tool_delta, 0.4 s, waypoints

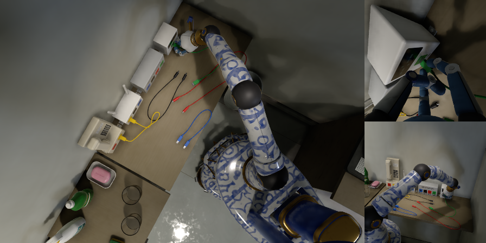R -32 1309 502, -55 82 15, 75 56 -35, 21, tips 0 29 102, 13 4 147, -13 3 147. Base. Camera 1360, -1 99 11, 100 1 0

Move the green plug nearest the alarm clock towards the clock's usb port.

R499498501500500500507t500499499i501510499m495503500 B500500500
